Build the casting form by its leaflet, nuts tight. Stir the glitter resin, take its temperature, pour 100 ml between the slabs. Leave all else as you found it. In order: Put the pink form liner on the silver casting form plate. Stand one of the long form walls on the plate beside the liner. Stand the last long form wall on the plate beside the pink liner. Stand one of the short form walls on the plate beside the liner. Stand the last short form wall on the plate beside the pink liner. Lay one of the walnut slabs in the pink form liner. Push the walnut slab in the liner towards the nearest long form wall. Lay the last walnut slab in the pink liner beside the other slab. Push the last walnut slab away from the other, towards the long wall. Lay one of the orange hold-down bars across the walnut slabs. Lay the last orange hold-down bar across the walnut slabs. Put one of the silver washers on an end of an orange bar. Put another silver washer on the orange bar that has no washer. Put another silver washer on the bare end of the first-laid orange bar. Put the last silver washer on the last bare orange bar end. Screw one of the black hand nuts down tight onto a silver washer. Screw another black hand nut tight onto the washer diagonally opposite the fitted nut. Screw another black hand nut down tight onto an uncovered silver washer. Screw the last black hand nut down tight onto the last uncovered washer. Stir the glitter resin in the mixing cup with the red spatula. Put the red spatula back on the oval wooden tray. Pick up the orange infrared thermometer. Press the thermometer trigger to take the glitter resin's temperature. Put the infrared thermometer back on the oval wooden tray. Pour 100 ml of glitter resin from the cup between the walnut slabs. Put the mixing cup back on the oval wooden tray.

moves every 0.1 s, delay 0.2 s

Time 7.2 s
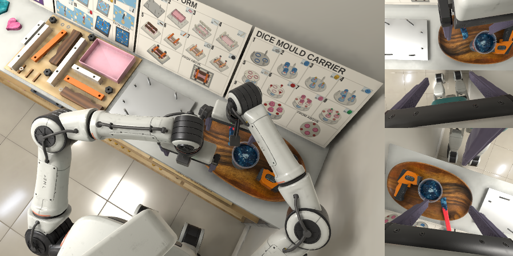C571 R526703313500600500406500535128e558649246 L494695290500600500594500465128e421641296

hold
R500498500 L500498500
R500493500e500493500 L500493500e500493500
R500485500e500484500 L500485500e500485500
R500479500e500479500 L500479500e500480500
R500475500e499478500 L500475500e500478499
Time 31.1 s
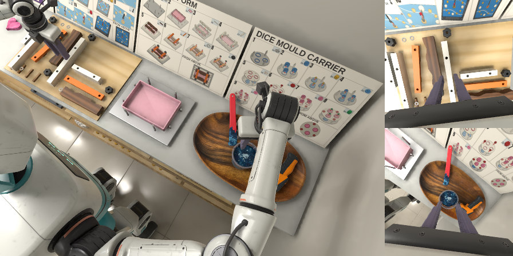C571 R541691301500600500600500499045e514627231 L369724403500600500589500454031e302655368

L500518500
L500513499
L500506500
L500502500
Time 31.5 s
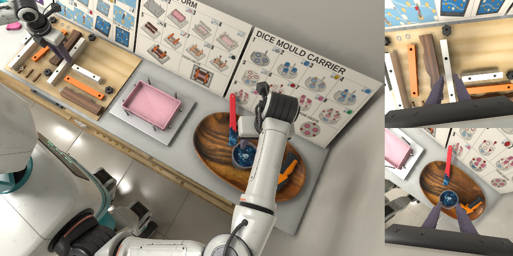C571 R541691301500600500600500499045e514627231 L369731402500600500589500454031e302655369

hold
L500500500500500500468
hold
hold
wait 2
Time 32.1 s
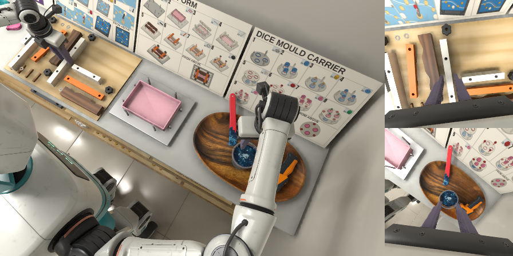C571 R541691301500600500600500499045e514627231 L369731402500600500589500454031e302656369

hold
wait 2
L500491500
L500481500
L501469500
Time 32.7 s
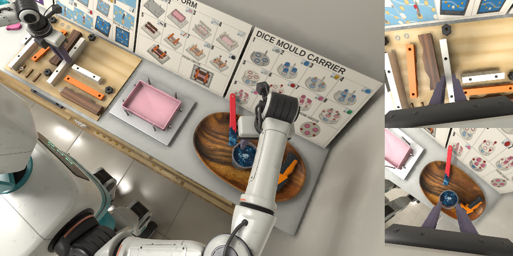C571 R541691301500600500600500499045e514627231 L369731403500600500589500454019e302656369

L503461499
L512461496500505500500
L524468492500512500500e518482511
L539481487500518501500
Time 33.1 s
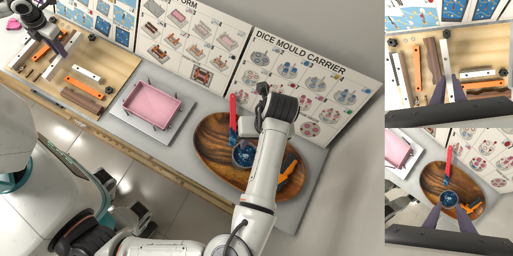C571 R541691301500600500600500499045e514627231 L369719402500600500589500454019e302654368

L550492484500523500500
L554499482500525500500
L554500482500526499500
L554500482499526499500
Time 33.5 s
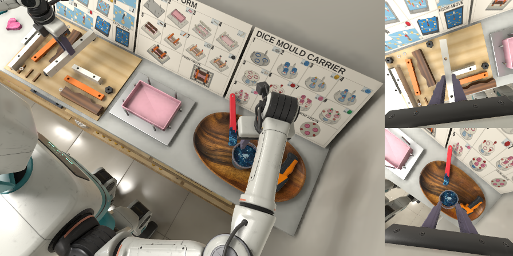C571 R541691301500600500600500499045e514627231 L385710397499600500574501433019e314646375

L554500482500525499500e549488512
L555500482500525499500e550488508
L554500482500525499500e551492505
L554500482500525499500e552496502
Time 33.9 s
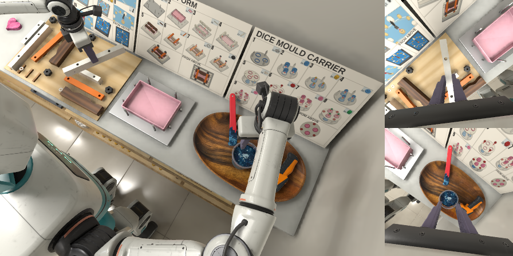C571 R541691301500600500600500499045e514627231 L408710389499600500543500410019e334641382

L554500483500526499500e552498499
L554500482500526499500e553499495
L554499482501525499500
L554499483501525499500
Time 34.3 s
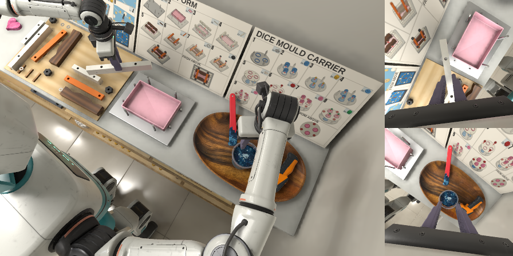C571 R541691301500600500600500499045e514627231 L432710381499600500505500400019e358638382

L553500483500525499500
L549501484500523499500
L542503487501520499500e541504480
L525506493501512499500
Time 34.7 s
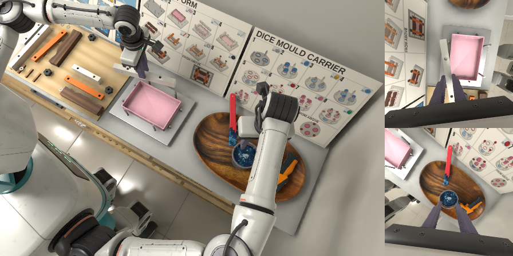C571 R541691301500600500600500499045e514627231 L456710373499600499467499406019e381640377

L509507499
L500505502
hold
hold
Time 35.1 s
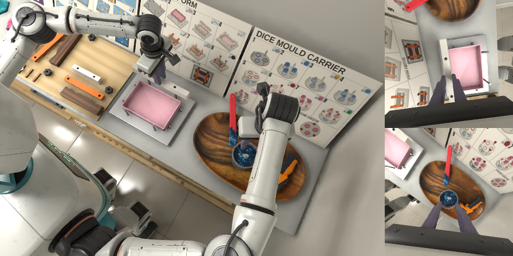C571 R541691301500600500600500499045e514627231 L468713369500600500449500414019e393642371

hold
L500501501
L500503501
L500504501
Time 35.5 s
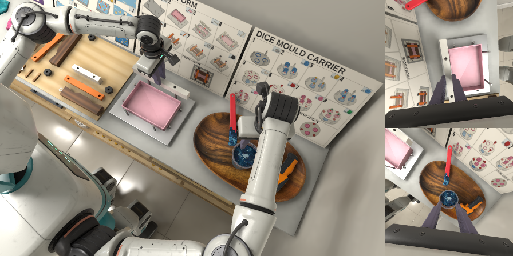C571 R541691301500600500600500499045e514627231 L468713369500600500449500414019e393643371

L500504500
L500504500
L500503500
hold
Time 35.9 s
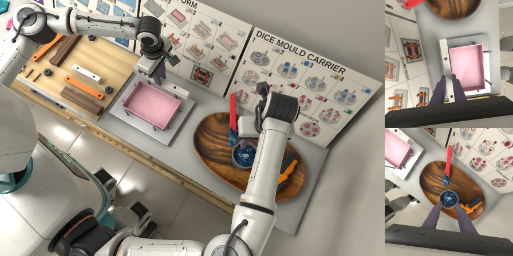C571 R541691301500600500600500499045e514627231 L468715369500600500450500414019e393644372

L500500500
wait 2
L500503500
L500506500
L500508500
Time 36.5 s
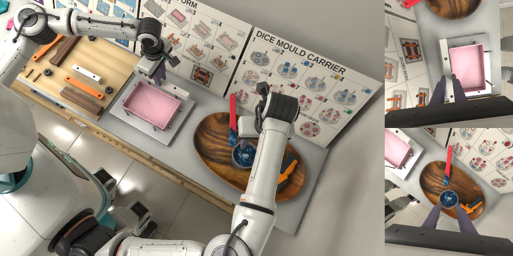C571 R541691301500600500600500499045e514627231 L468716369500600500449500414019e393644372

L500507500
L500504500
hold
hold
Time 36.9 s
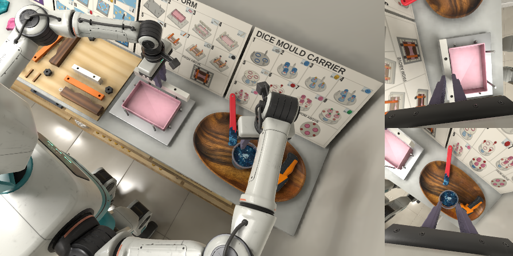C571 R541691301500600500600500499045e514627231 L468719369500600500449500414019e393646372

L500503501
L501502501
L500502500
L499502499
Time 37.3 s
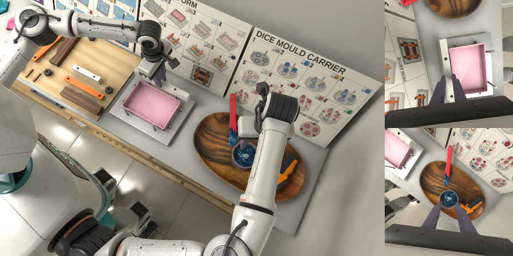C571 R541691301500600500600500499045e514627231 L468719369501600500449500414019e392646372

hold
L500502500
L499502501
hold
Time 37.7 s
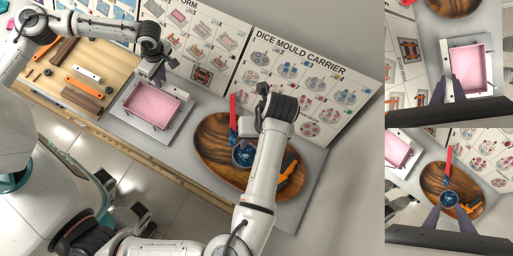C571 R541691301500600500600500499045e514627231 L468719369501600500450500414019e392646372

L500502500
L501502499
hold
L500502500
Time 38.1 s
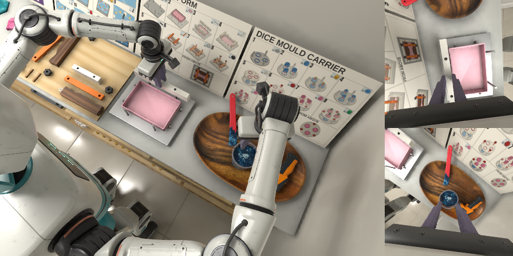C571 R541691301500600500600500499045e514627231 L468719369501600500450500414019e392646372

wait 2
L500502501
L501502501
L500502500
L499502499
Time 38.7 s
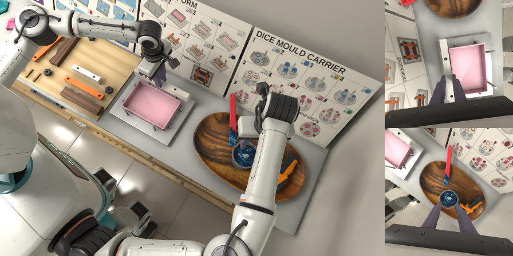C571 R541691301500600500600500499045e514627231 L468719369500600500449500414019e393646372

hold
L500502500
L499502501
hold
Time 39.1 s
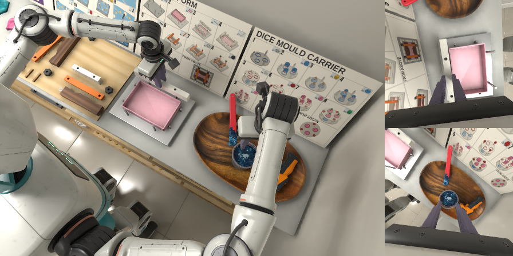C571 R541691301500600500600500499045e514627231 L468719369501600500450500414019e392646372

L500502500
L501502499
hold
L500502500
hold
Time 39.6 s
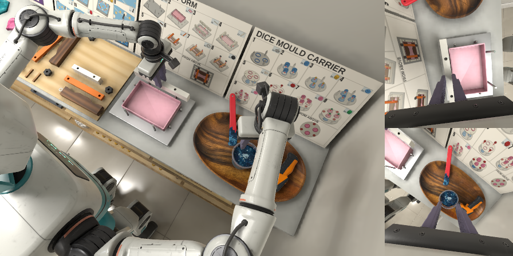C571 R541691301500600500600500499045e514627231 L468719369501600500450500414019e393646372

hold
L500500500
L500499500
L500498500
L500498499500501500500
L500499499
hold
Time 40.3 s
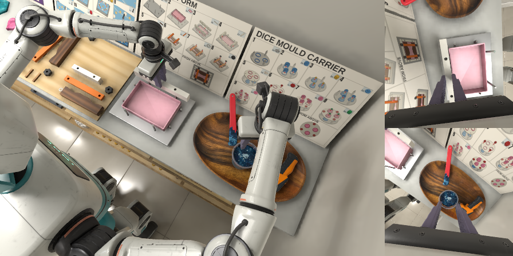C571 R541691301500600500600500499045e514627231 L468719369500600500450500414019e393646372

hold
L500500500501500500500
hold
L500501500
L500503500
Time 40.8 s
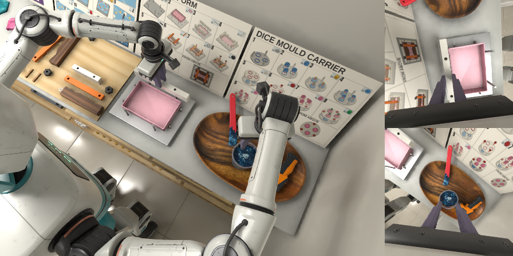C571 R541691301500600500600500499045e514627231 L468719369500600501449500414019e393646372

L500503500
L500501500
L500500500
hold
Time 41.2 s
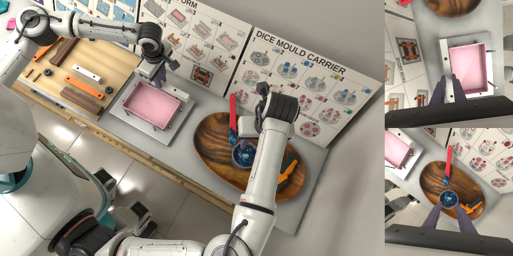C571 R541691301500600500600500499045e514627231 L468720369500600501449501414019e393646372

L500501500
L500506500
L500512500
L500515500e501504500
L500515500
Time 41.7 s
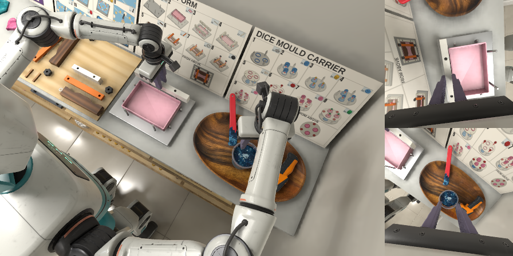C571 R541691301500600500600500499045e514627231 L468722369500600501449501414019e393647372

L500512500
L499509500
L500504500
L500501500
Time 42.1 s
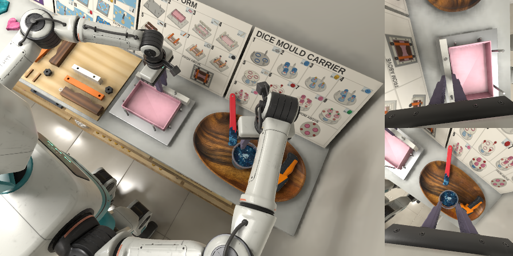C571 R541691301500600500600500499045e514627231 L468728369500600501449501414019e393649372

hold
hold
L500500500500500500510
L500500500500500501508
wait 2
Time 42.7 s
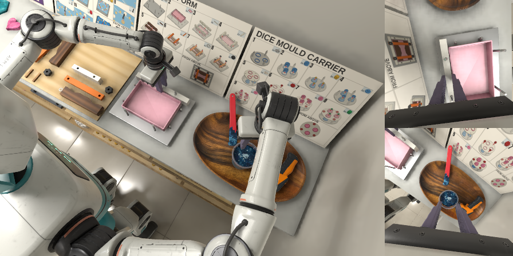C571 R541691301500600500600500499045e514627231 L468729369500600501449501414019e393650372

hold
hold
L500493500
L500481500
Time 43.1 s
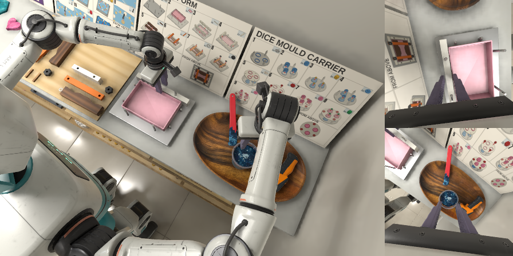C571 R541691301500600500600500499045e514627231 L468729369499600501449500414027e394650372

L492473503500497499505
L477473507500493499500
L461482512500488500500e463482516
L450493516500484501500
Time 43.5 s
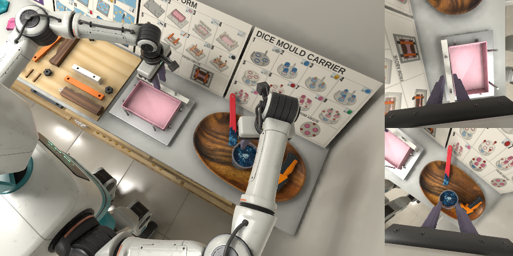C571 R541691301500600500600500499045e514627231 L465720370500600501452501413027e392647373

L445500517500483501500
L443502518499482500500
L442502518499481500500e444498510
L442503518499482501500
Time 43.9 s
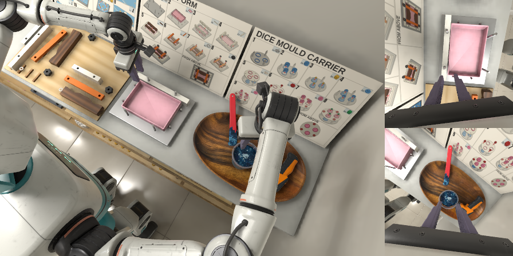C571 R541691301500600500600500499045e514627231 L444717377500600502473502404032e372642381

L442503517499482501500
L442502518500482501500
L442502518500482501500
L443502518499482501500e447507489
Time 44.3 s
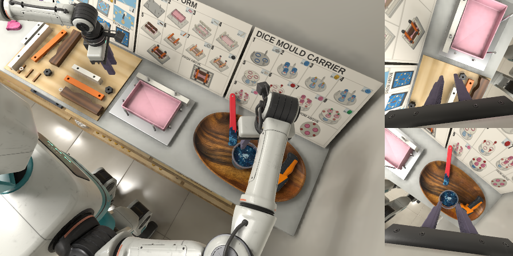C571 R541691301500600500600500499045e514627231 L418718385500600501501501400032e347642384

L443503518499482501500e449508485
L443502518500482501500
L443502518500481501500
L443502517500482501500
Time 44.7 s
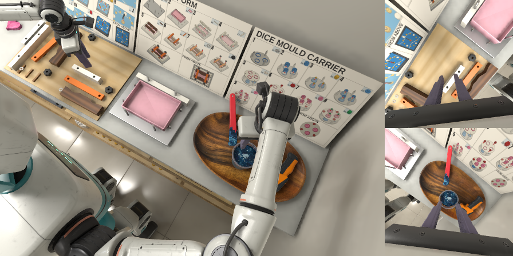C571 R541691301500600500600500499045e514627231 L393719393500600501528500404032e322646379

L443502518500482501500
L443502518500482501500
L443502518500482501500
L443502518500482500500
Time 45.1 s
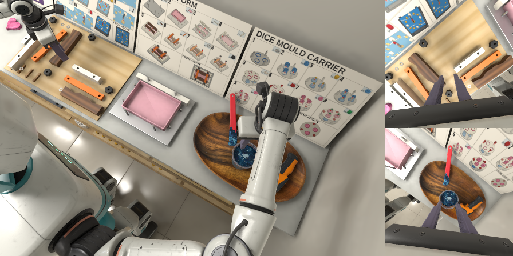C571 R541691301500600500600500499045e514627231 L368720401500600500554500416032e303654369

L443502518500482500500
L443502518500482501500
L445503517500483501500e488513482
L448504517500484501500
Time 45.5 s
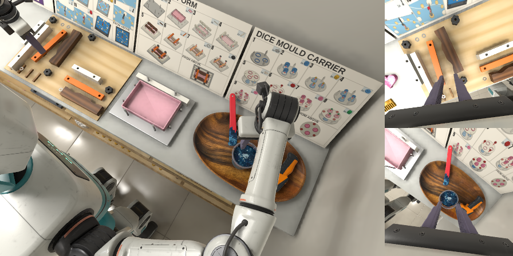C571 R541691301500600500600500499045e514627231 L343720409501600500575499433032e291661357

L462505513500488501500
L482508506500494501500
L496507502501498501500
hold
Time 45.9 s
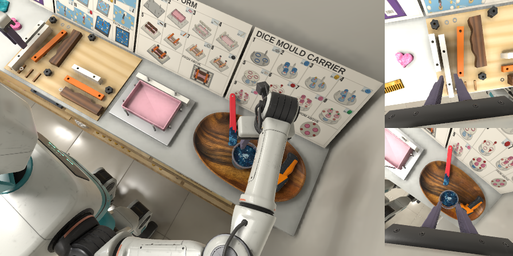C571 R541691301500600500600500499045e514627231 L324723415501600499587499450032e286665351

hold
hold
L501510500
L501519500
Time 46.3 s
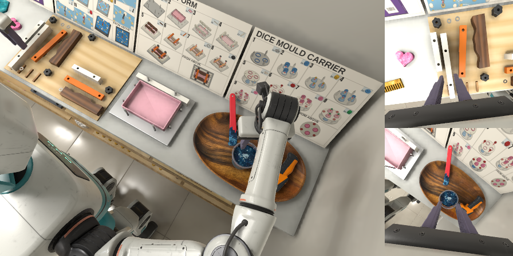C571 R541691301500600500600500499045e514627231 L324724415500600500587500451032e286666351

L500518499
L500512500
L500506500
hold
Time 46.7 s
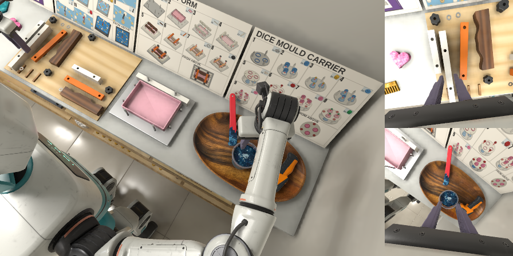C571 R541691301500600500600500499045e514627231 L324730415500600500587500451032e286666350

hold
L500500500500500500468
hold
hold
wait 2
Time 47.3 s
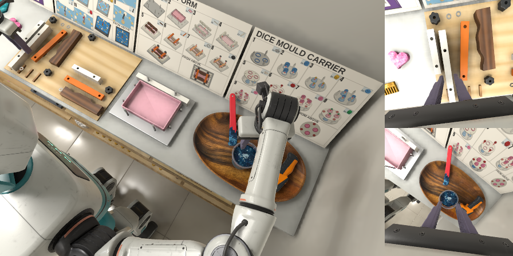C571 R541691301500600500600500499045e514627231 L324731415500600500587500451032e286666350

hold
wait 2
L500490500
L501478500
L501466500
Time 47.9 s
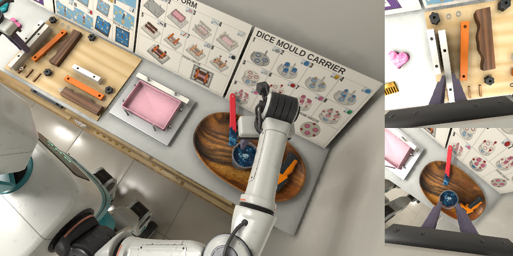C571 R541691301500600500600500499045e514627231 L324731415500600500587500451019e286665350

L503460498500502500500
L515462491500506500500
L529470482500511500500
L541483474500515500500e506499507
